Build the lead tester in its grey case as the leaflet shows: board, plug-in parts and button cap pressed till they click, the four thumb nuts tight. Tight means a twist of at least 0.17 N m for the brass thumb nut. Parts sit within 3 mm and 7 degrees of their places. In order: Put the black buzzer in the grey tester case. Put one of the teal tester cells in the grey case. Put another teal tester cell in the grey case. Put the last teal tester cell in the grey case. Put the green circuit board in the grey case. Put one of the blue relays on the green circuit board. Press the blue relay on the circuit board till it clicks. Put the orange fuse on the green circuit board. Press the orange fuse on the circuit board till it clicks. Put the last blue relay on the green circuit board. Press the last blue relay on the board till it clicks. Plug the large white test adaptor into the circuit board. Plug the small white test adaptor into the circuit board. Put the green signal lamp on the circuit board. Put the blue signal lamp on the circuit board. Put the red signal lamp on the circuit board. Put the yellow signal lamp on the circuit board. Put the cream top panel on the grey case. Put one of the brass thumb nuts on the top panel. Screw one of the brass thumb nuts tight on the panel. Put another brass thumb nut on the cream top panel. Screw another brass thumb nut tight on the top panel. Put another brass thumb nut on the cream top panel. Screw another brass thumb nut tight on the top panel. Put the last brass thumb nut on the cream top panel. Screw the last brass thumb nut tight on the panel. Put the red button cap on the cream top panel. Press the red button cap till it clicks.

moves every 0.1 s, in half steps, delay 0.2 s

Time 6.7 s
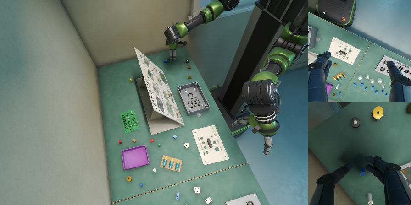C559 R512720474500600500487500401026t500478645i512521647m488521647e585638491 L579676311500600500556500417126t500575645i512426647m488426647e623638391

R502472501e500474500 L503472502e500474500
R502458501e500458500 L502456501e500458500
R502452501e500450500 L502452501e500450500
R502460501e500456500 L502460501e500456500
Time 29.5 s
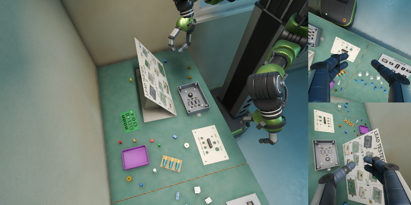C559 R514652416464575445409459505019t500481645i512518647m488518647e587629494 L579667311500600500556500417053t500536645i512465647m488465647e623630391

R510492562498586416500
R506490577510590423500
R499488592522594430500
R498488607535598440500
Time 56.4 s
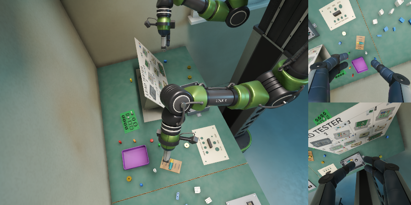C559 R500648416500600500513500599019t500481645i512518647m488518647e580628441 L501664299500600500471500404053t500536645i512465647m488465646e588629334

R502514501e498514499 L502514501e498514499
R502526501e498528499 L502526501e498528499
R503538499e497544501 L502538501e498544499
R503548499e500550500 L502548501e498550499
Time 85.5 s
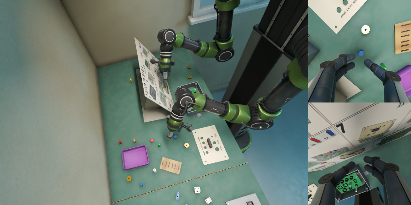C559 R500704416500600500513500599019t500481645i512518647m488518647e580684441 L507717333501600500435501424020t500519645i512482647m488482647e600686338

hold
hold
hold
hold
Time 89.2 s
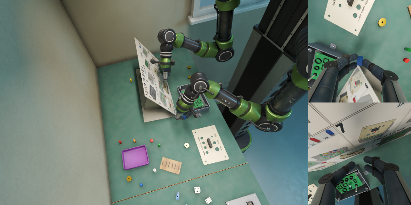C559 R500704416500600500513500599019t500481645i512518647m488518647e580684441 L524709359503600499414503450009t500514645i512487647m488487647e610686334

L579540611504532493500
L557562577503522495500
L531568542
L515556518
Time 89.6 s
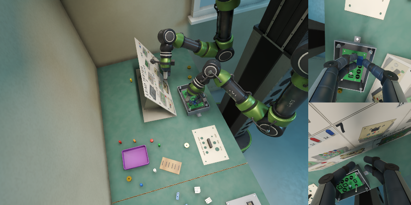C559 R500704416500600500513500599019t500481645i512518647m488518647e580684441 L538714378506600499405506469009t500514645i512487647m488487647e611685329

L506534506
hold
hold
Lt500495499i500506497
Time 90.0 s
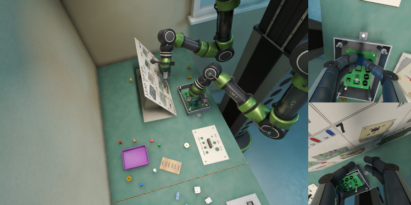C559 R500704416500600500513500599019t500481645i512518647m488518647e580684441 L540721381507600500405507471009t500514645i512487647m488487647e613685327

hold
hold
hold
hold
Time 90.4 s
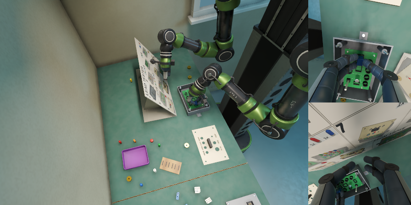C559 R500704416500600500513500599019t500481645i512518647m488518647e580684441 L540721381507600500405507471009t500514646i512488646m488488646e613685327

hold
L500502500501500503500
L503504499500502507500
L503508499i500504499
L503508499
L500506500502500501500
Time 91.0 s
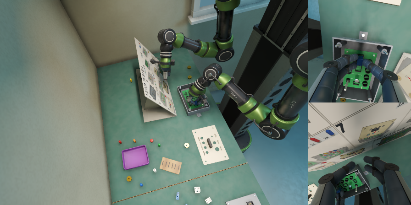C559 R500704416500600500513500599019t500481645i512518647m488518647e580684441 L540722381505600500404505471009t500514646i512488646m488488646e614685326

hold
hold
hold
Lt500496499i500504499m500503499
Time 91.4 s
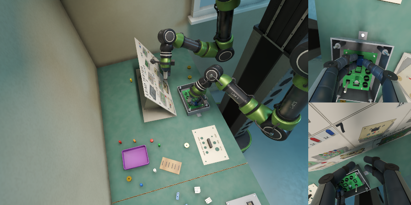C559 R500704416500600500513500599019t500481645i512518647m488518647e580684441 L540723381504600501404504471010t500514646i512487647m488488646e614685326

Lt500499500i500501500m500501500
Lt500501500i500499500m500499500
Lt500502500i500498500m500498500
Lt500503500i500497500m500497500
Lt500504500i500496500m500496500
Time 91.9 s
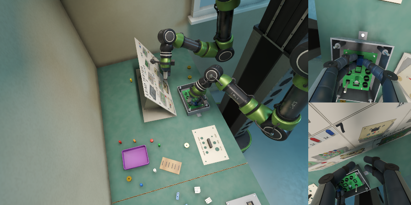C559 R500704416500600500513500599019t500481645i512518647m488518647e580684441 L540723381504600501404504471012t500516646i512486647m488486647e614685326

Lt500504500
Lt500504500
Lt500504500
Lt500505501
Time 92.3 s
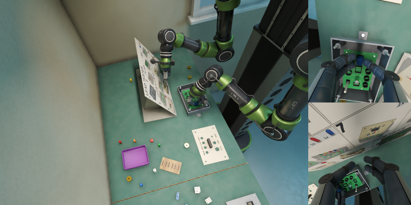C559 R500704416500600500513500599019t500481645i512518647m488518647e580684441 L540723381504600501404504471018t500518645i512482647m488482647e614685326

Lt500505501
L500490500
L500482500499500502500t500505501
L502474501500500504500
L504474500498500508500t500499500
L514480504t500497500
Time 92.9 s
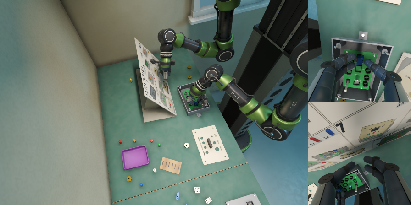C559 R500704416500600500513500599019t500481645i512518647m488518647e580684441 L540721381503600501404504471023t500522646i512482647m488482647e614685326

L524488507
L528498507
L526504506
L518510506
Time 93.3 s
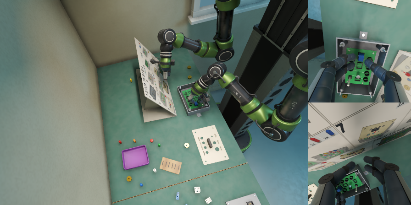C559 R500704416500600500513500599019t500481645i512518647m488518647e580684441 L542718381500600500404500471020t500520646i512482647m488482647e614684324

L510514503
L502516501
L498516499
L498516499i500500499
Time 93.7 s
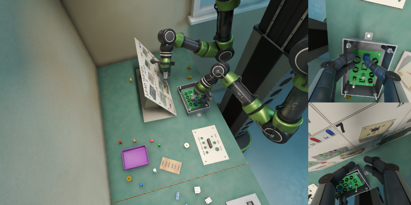C559 R500704416500600500513500599019t500481645i512518647m488518647e580684441 L545720382500600500404500471020t500519646i512482647m488482647e615684322

L498520499
hold
Lt500504502
L503516499
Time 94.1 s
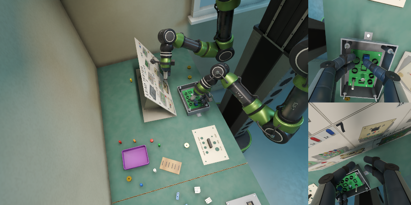C559 R500704416500600500513500599019t500481645i512518647m488518647e580684441 L544720382499600500404499471017t500516644i512482646m488482647e615684322

Lt500506503
hold
Lt500507504
L504508500t500508504
L506502501
L506494501t500509504
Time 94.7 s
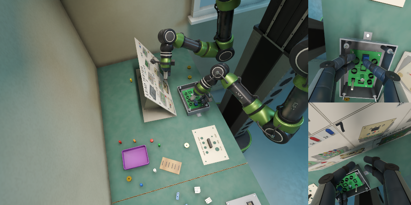C559 R500704416500600500513500599019t500481645i512518647m488518647e580684441 L544720382499600500404499471016t500516644i512482646m488482647e615684322

L504482500t500508503
L501464494501498498500
L494448483500496500500t500497499i500502500m500502499
L478448443500490500500t500490497m500503499
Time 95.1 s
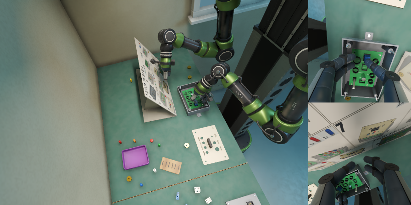C559 R500704416500600500513500599019t500481645i512518647m488518647e580684441 L545719382500600500404500471024t500524648i512482646m488482647e614684323

L461458401502484501500t500493498m500502500
L450476368502478501500t500492497i500502499m500503499
L446488355502474501500t500499499i500501500m500500501
L444496351500472500500
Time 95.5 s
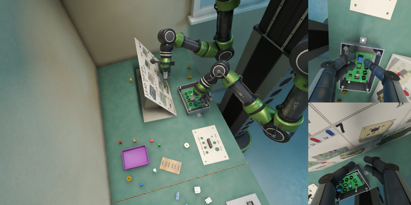C559 R500704416500600500513500599019t500481645i512518647m488518647e580684441 L540711371500600501406500465016t500517646i512484646m488484646e619684324

L442498350500470500500t500502501i500500501
L437500354499468502500
L430500359501466503500
L410500373501466503500
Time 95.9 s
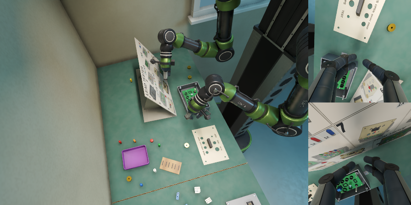C559 R500704416500600500513500599019t500481645i512518647m488518647e580684441 L530710346500600503413502450015t500516645i512485647m488484647e622684333

L390500391499464502500
L367500427500464500500
L352500460500464500500
L343498491500466500500
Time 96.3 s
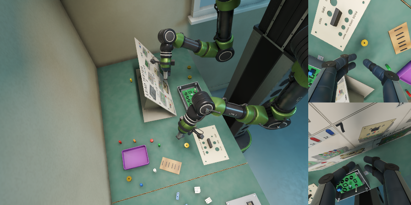C559 R500704416500600500513500599019t500481645i512518647m488518647e580684441 L514710325499600504425502433015t500517646i512485647m488484647e604686337

L342498512500466500500
L342496524502468501500
L346498526502470501500
L346504526501472503500
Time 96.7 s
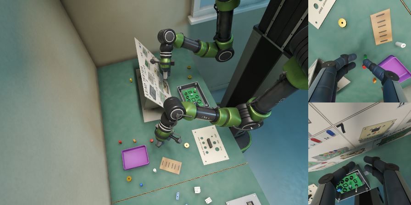C559 R499704416500600500513499599019t500481645i512518647m488518647e580684441 L487710323499600505441503420015t500517646i512485647m488484647e576682337

L352512522501474503500
L377530521501478503500
L410546515502484501500
L449550507
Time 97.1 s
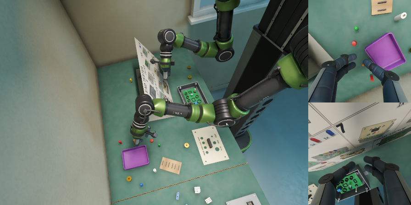C559 R500704416500600500513500599019t500481645i512518647m488518647e580684441 L461711328499600505455504411015t500517646i512485647m488484647e552671339

L479542504501496503500
L497526501
hold
hold
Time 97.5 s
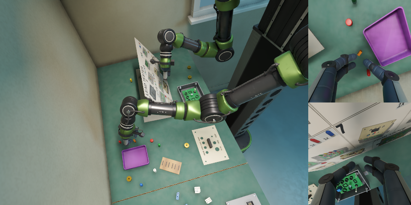C559 R499704416500600500513500599019t500481645i512518647m488518647e580684441 L451719329498600506460505408015t500517646i512485647m488484647e546667339

hold
hold
hold
hold
L503516499500502500500
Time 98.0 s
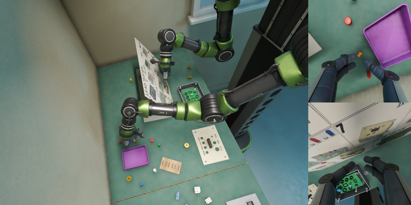C559 R500704416500600500513500599019t500481645i512518647m488518647e580684441 L451720329498600506460504408015t500517646i512485647m488484647e546667339

L503532499
L503546499500502500500
L503544499
L503532499
hold
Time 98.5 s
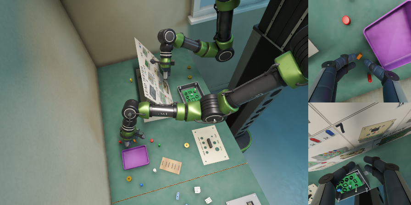C559 R500704416500600500513500599019t500481645i512518647m488518647e580684441 L452726329498600506459504409015t500517646i512485647m488484647e546668339

hold
Lt500495500i500505500m500505500
Lm500506500
Lt500494500i500506500m500506500
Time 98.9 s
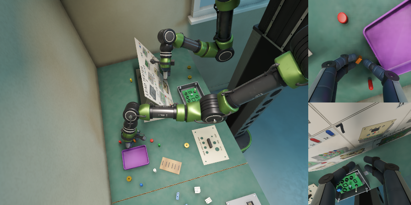C559 R500704416500600500513500599019t500481645i512518647m488518647e580684441 L452729329498600506459504409015t500517646i512485647m488484647e547668339

Lt500494500i500506500m500507500
Lt500494500i500506500m500507500
Lt500498499i500502499m500502499
Lt500496498i500504498m500503498
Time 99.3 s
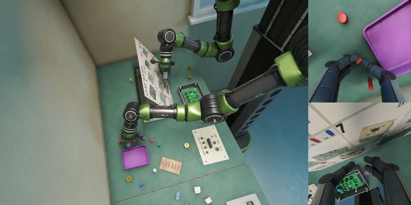C559 R500704416500600500513500599019t500481645i512518647m488518647e580684441 L452729329498600506459504409002t500510646i512491647m488491648e547668339

Lt500494496i500505497m500503497
Lt500493497i500506498m500505498
hold
Li500507497m500503499
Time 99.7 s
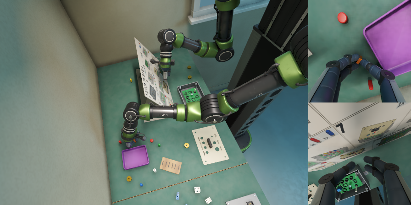C559 R500704416500600500513500599019t500481645i512518647m488518647e580684441 L452729329498600506459504409000t500509645i512491647m488493646e547668339

Lt500495498
hold
hold
R503496499 L502496501
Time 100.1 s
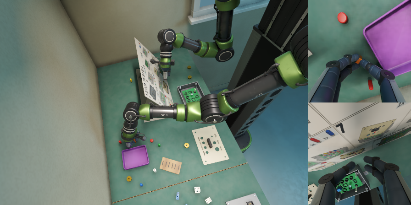C559 R500704416500600500513500599019t500481645i512518647m488518647e580684441 L452729329498600506459504409000t500508645i512491647m488494646e547668339

R503490499e497492501 L502490501e498490499
R503478499e497480501 L503478499e498478499
R502466501e498466499 L501466498e498464499
R502454501e497456501 L503454499e498454499
R502444501e496450500 L503442499e498448499
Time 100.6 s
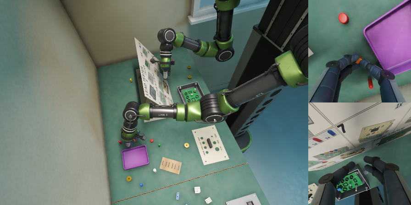C559 R500702416500600500513500599019t500481645i512518647m488518647e580681441 L452727329498600506459504409000t500508645i512491647m488494646e547665339

R503434499e491448499 L503432499e498446499
R503436499e493448500 L503436499e498446499
R503442499e496448500 L502442501e497446501
R501448498e497448501 L502448501e497446501
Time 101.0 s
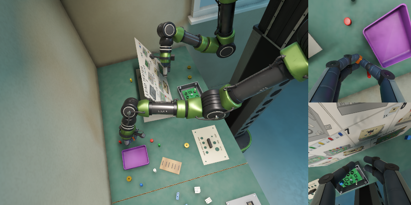C559 R500692416500600500513500599019t500481645i512518647m488518647e579672441 L452717329498600506459504409000t500508645i512491647m488494646e547656339

R501448498e497448501 L502446501e497446501
R503446499e496448500 L503444499e498446499
R502446501e498448499 L503446499e498446499
R502446501e498448499 L503446499e498446499
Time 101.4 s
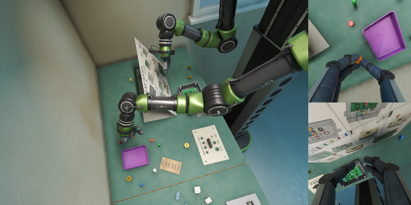C559 R500683416500600500513500599019t500481645i512518647m488518647e579663441 L452708329498600506459504409000t500508645i512491647m488494646e547647339

R503448499e498448499 L503450499e498446499
R503448499e497448501 L503446499e498446499
R503446499e497448501 L503446499i500508497m500502500e498446499
R503446499e497448501 L503444499e498446499
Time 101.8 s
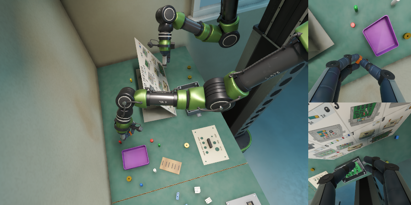C559 R500674416500600500513500599019t500481645i512518647m488518647e579654441 L452699329498600506459504409000t500508645i512491647m488494646e547638339

R503446499e497448501 L503446499e498446499
R503448499e498448499 L503448499e497446501
R502446501e497448501 L503446499e497446501
R502448501e498448499 L502446501e497446501
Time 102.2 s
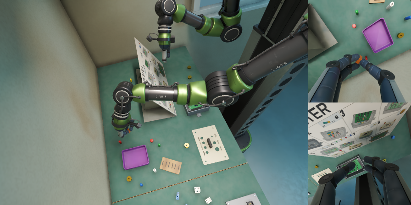C559 R500664416500600500513500599019t500481645i512518647m488518647e579645441 L452689329498600506459504409000t500508645i512491647m488493647e547629339

R503446499e497448501 L502446501e497446501
R503448499e497448501 L502448501e497446501
R503450499e500448500 L503450499e498446499
R503456499e503448499 L503456499e498446499
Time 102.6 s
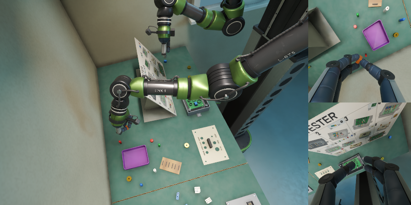C559 R500655416500600500513500599019t500481645i512518647m488518647e579636441 L452680329498600506459504409000t500508645i512491647m488493647e547620339

R503466499e504452500 L503466499e498452499
R503478499e503470499 L503478499e498468499
hold
hold
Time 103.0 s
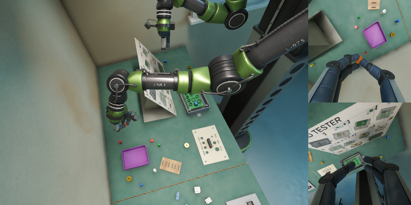C559 R499648416500600500513500599019t500481645i512518647m488518647e580628441 L452674329498600506459504409000t500508645i512491647m488493647e547612339

hold
R479498504497484505500 L530504501
R452498511494466515500 L561512503
R415498518488446537500 L604524508
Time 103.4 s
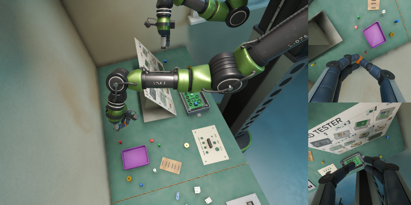C559 R499648416500600500513500599019t500481645i512518647m488518647e579628441 L452673329498600506459504409000t500508645i512491647m488493647e547612339

R392498522486434559500 L634532509
R386500524493424575500 L656538510
R392500522508420581500 L665540511
R411500522531420578500 L667540512
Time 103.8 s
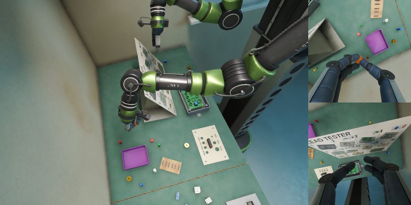C559 R484648419479597490481505598019t500481645i512518647m488518647e571629439 L469677330497600506459504409000t500508645i512491647m488494647e568623339

R426498519549422575500 L664540513
R442498519564422565500 L661542522
R456500520573422557500 L653544539501494498500
R467500525581422547500 L639548567501476498500
